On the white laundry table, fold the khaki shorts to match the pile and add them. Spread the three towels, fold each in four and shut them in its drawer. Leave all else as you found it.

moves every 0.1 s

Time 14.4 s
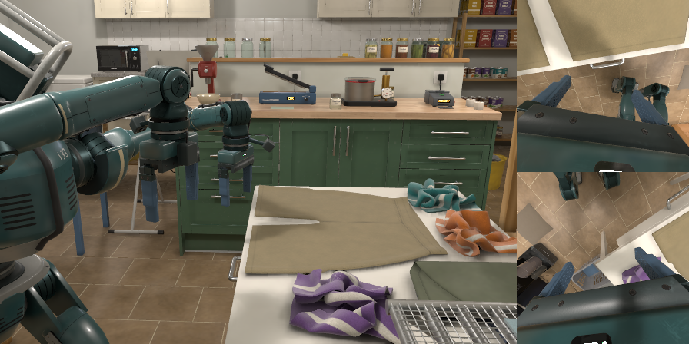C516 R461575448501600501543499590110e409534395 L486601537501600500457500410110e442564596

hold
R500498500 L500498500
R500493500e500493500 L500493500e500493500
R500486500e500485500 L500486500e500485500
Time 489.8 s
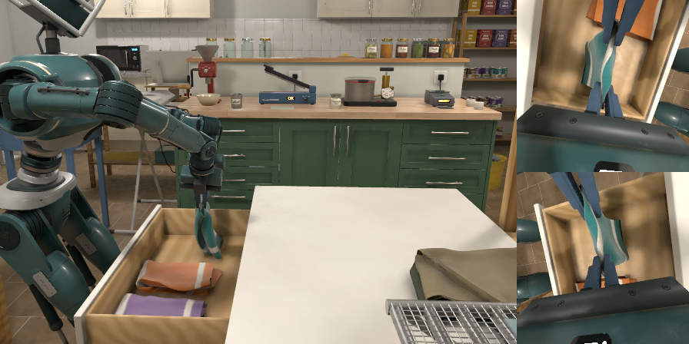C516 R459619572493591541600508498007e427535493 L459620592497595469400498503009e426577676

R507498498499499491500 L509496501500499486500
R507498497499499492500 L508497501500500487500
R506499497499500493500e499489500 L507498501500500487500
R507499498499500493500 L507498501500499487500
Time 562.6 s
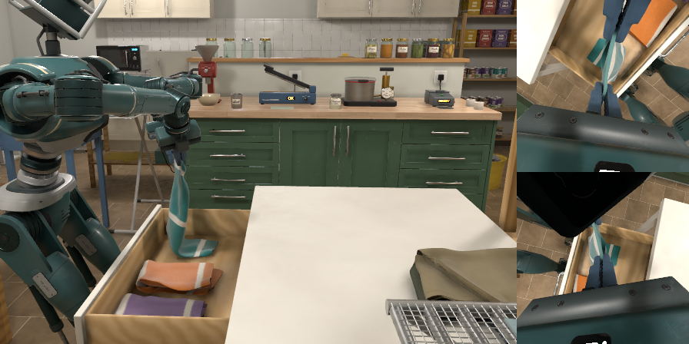C516 R445587572495584554592482535003e414530476 L438592590521598495408518465007e440544667

hold
hold
hold
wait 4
R500490500499501500500 L501489500
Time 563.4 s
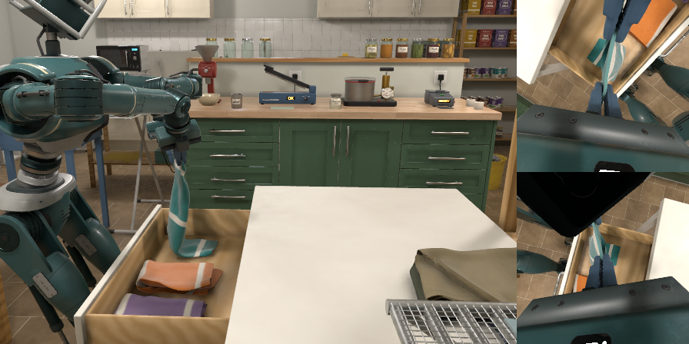C516 R445587572495584554592482536003e414530477 L438592590521598495408518465007e440544667

R500479500 L501478500500501501500
R500474501500501501500 L501475501
R500475500500501501500 L501475501500501500500
R501476500500501501500 L501475500500501500500
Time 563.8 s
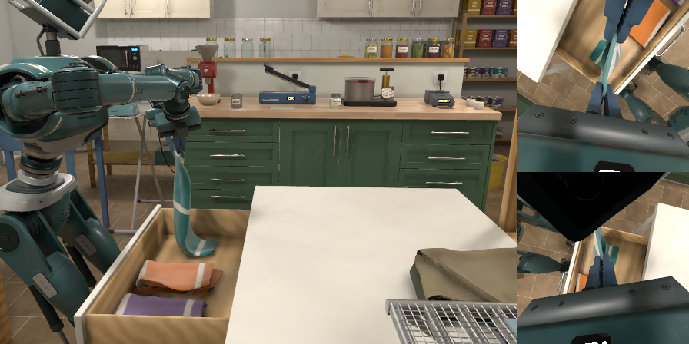C516 R445578572495585553592483534003e413526477 L438583591520598494408517466007e440539667

R501476501 L500476500500502501500
R500476501500501500500 L500477501
R500477500500502500500 L501477501
R500477500e497487502 L500477500500501500500e498480501
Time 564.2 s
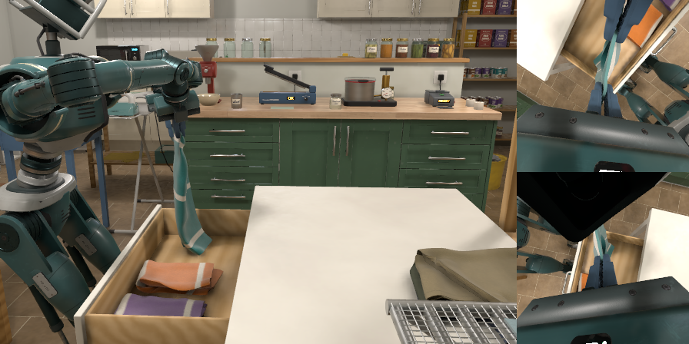C516 R445567572496585553593484533003e412522477 L439572591519598494407516467007e440533667

R500477500500501501500 L500477500500501501500e496474503
R499478501499501501500 L500478501500501501500e496479502
R499478501499501501500 L499478501499501501500e497486501
R498478500500501501500 L498478500499501501500e496483501
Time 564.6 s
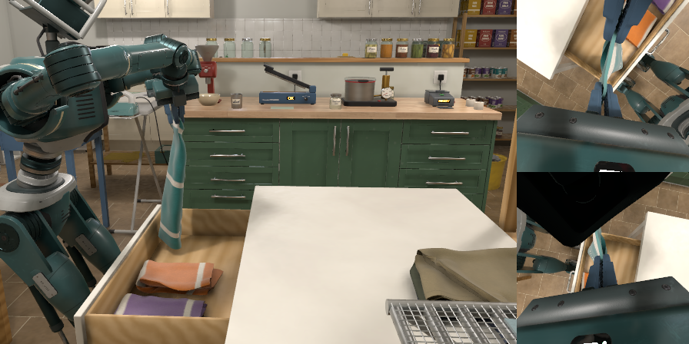C516 R445557572496585553594485532003e411517478 L438562591518598493406515468007e438524667

R497479500500501501500 L497478500500501501500e494477502
R496479500500501501500 L496479501500501501500e494481501
R495479501500501501500 L495479501e496487500
R494480501499501501500 L495480501500501502500e496488500
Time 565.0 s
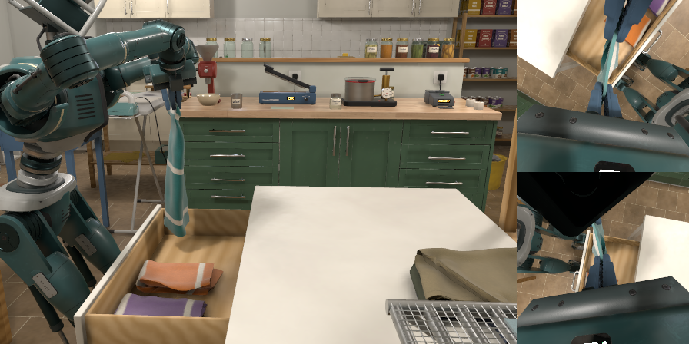C516 R443548572495585553594486531003e410513479 L437552591517598493406514469007e436516668

R494479501499501501500 L494480501500501502500e494484501
R493480501 L494480501e491480502
R493480501500501501500 L493480500499501501500e492483501
R492480501500501502500 L492480500
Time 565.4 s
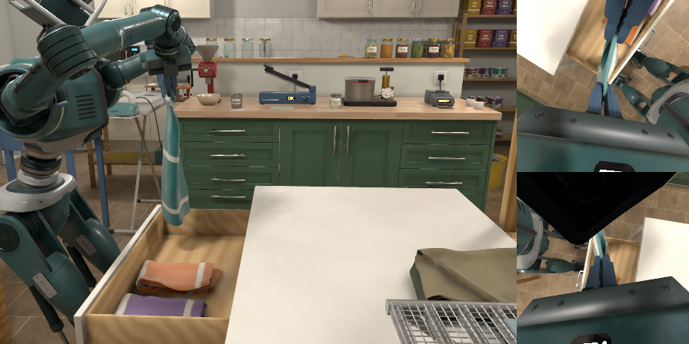C516 R440537573495585552595488530003e409509480 L434542592515599492405512470007e433509668

R492482501 L493482501500501501500
R495490500500501501500 L496489501500501501500
hold
L500500500
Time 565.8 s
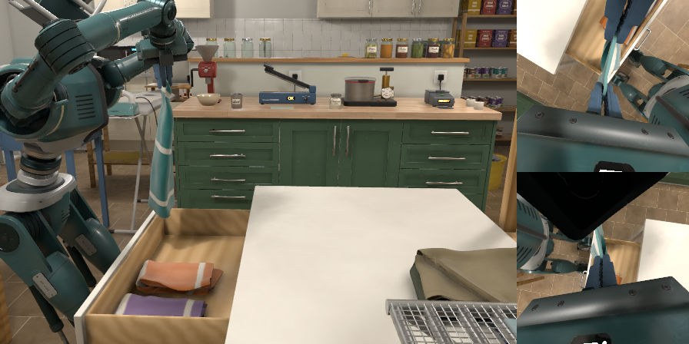C516 R438532573494585552595489529003e408507480 L432537592514599491405511471007e432506668

hold
R500500500
hold
hold
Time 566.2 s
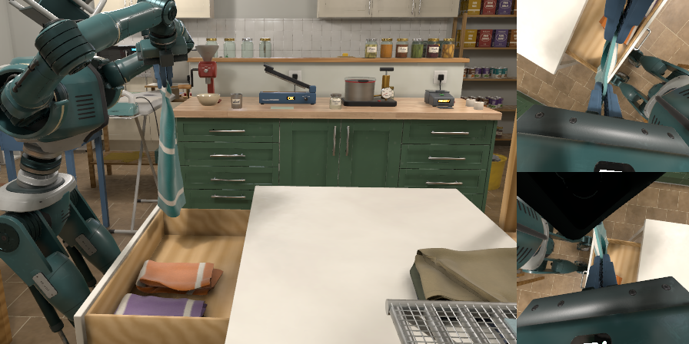C516 R438533573494585552595489529003e408507480 L432537592514599491405511471007e432506668

hold
hold
hold
hold
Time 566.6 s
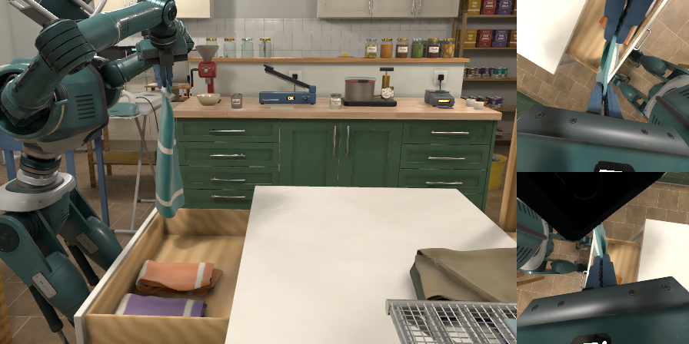C516 R438533573494585552595489529003e408507480 L432537592514599491405511471007e432506668

hold
hold
B498500500
B488500500
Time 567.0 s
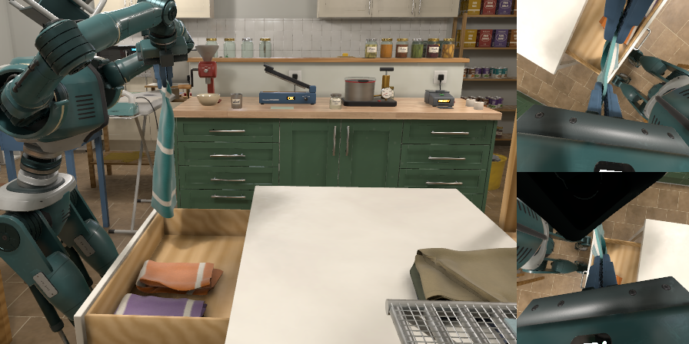C516 R438533573494585552595489529003e408507481 L432537592514599491405511471007e432506668

B473500500
B459500500
B450500500
B448501500
